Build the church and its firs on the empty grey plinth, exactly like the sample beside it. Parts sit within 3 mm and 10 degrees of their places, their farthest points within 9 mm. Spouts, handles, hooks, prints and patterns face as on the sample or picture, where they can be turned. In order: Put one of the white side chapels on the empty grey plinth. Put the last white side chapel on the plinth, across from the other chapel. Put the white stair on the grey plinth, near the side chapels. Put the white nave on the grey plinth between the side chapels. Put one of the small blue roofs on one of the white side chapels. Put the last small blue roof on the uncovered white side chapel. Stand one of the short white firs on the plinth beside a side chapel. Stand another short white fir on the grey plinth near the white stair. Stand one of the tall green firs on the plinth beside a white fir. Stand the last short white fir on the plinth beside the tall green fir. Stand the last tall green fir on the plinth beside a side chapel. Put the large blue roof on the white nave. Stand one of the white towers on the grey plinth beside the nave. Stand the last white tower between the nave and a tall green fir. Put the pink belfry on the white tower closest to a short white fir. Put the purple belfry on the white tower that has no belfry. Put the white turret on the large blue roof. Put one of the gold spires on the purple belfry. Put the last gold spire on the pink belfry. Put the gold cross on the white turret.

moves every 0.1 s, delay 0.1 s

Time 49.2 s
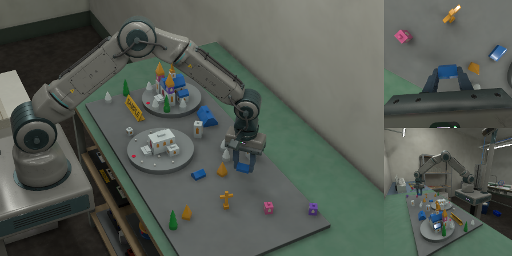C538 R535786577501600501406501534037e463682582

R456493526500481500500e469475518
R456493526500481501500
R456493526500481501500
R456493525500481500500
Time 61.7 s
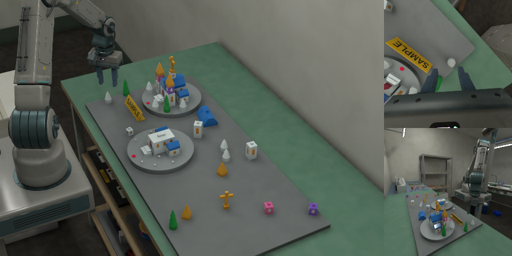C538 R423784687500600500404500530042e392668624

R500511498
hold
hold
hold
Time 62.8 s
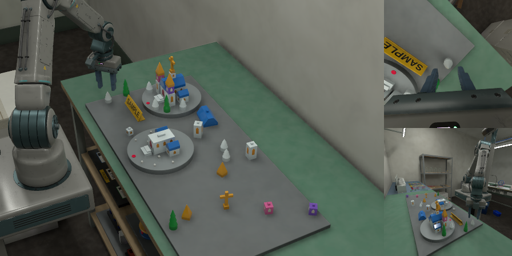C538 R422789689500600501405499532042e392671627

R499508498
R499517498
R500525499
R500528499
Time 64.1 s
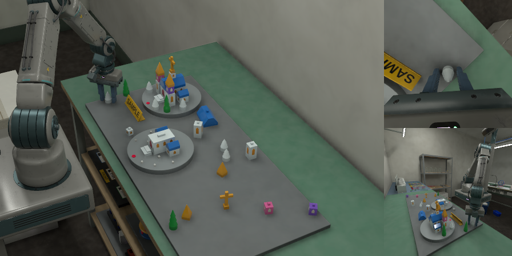C538 R422802689500600501405499532024e394678633

hold
R500495499
R499486498
R502476494
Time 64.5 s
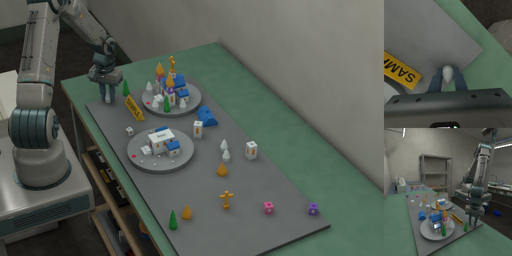C538 R422801689500600500405499532023e394677633

R507469487501501500500
R514468477500503500500
R521472466500503500500
R526479459500503500500e508487484
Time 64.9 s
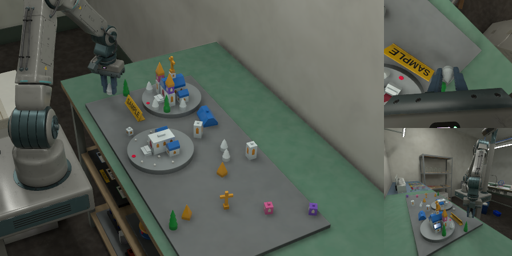C538 R427788682500600501406499535023e394669625

R528486456500503500500
R528492455500504500500
R529495454499504500500
R529496454499503500500
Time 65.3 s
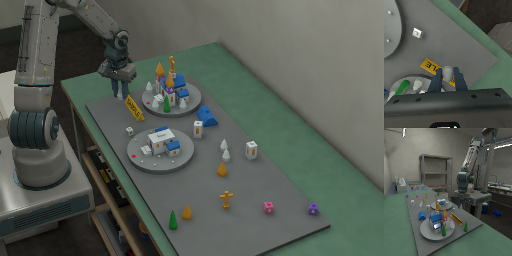C538 R439783664500600501408499539023e399661614

R529496454500503500500
R529497454500503500500
R529497454500503500500
R529497454500504499500
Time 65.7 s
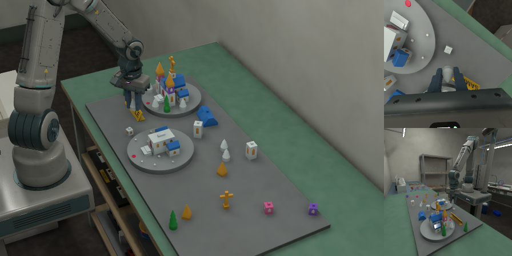C538 R452781644499600501410499543023e406656605

R529497454500504499500e512500495
R529497454500503500500e513502496
R529497455500503500500
R529499454499504500500
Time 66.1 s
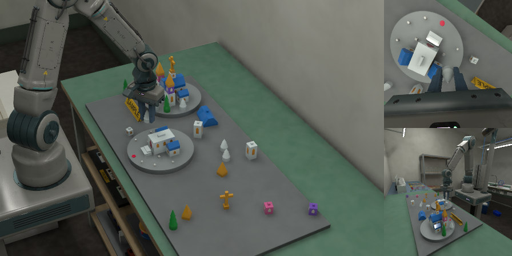C538 R465780625500600502412499548023e412654597

R528501453499503500500
R528505454500503500500
R528511456500503500500
R524519463500503500500
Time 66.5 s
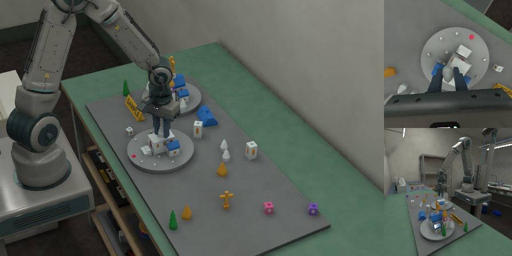C538 R477780606500600501415499552023e420654591

R518526472500503500500
R511527482e524517514
R504523491
R500515497
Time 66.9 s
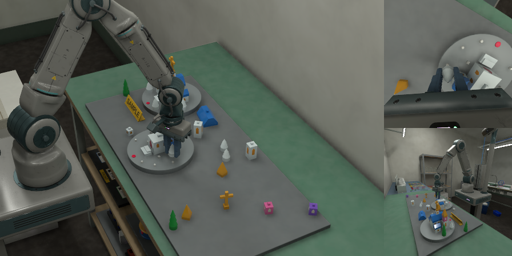C538 R484791596500600501416499555023e432660591

hold
hold
R500501499
hold
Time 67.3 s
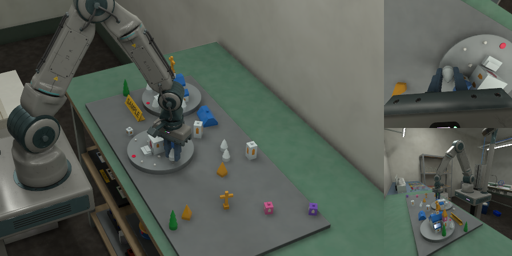C538 R484793596500600501416500555023e435662592

R500503498
R499506498
R499508499
R500507499
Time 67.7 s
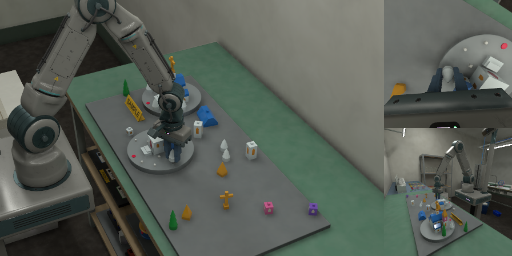C538 R484794596500600501416499555023e436662593

R500507498
R499508498
R499509498
R500509498
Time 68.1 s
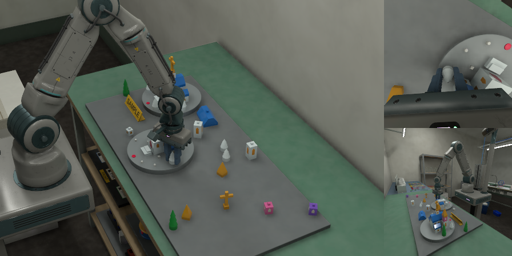C538 R484797596500600501416499555023e438664593

R500508498
R500506498
R500506498500501500500
hold
hold
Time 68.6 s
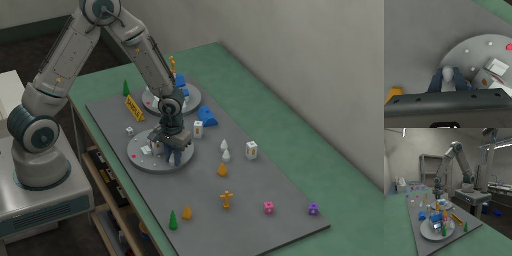C538 R484798596500600501417500555023e439664593

R500503498
R500501498500500500510
R500501498500500500509
hold
hold
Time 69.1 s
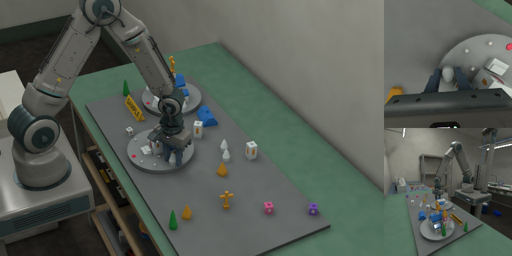C538 R484798596500600501417500555032e438664593

hold
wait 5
R500492498
R501480498
R506469500
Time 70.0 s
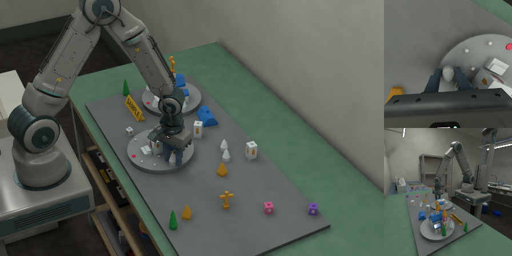C538 R484797596500600501417500556032e438664593

R514464502500500500510
R528469505
R540478508
R549488510e521519519
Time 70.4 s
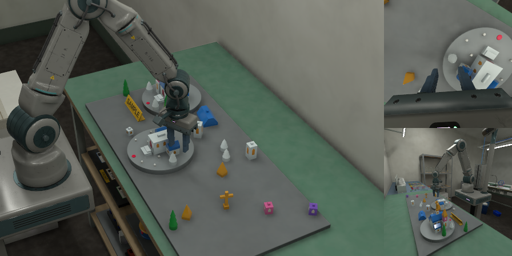C538 R491782597500600501417500555042e431659591

R552496510e528526521
R553503510e532531520
R551508510e533534518
R542514508
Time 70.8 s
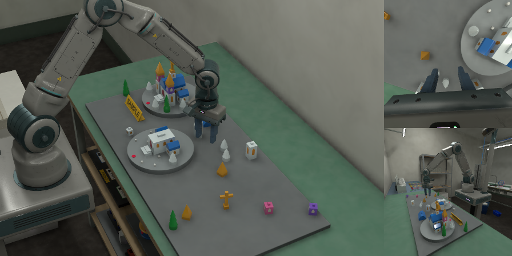C538 R513779603500600500417500555042e442668596

R530519506
R516521503
R505519500
R500511499
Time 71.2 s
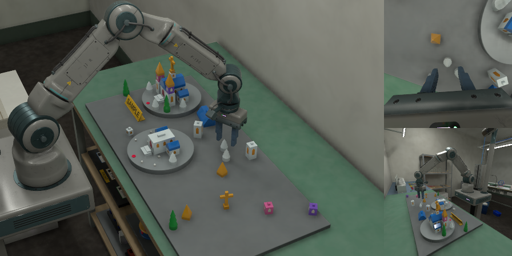C538 R527786606500600500417499555042e453679599

hold
hold
hold
hold
R500509498
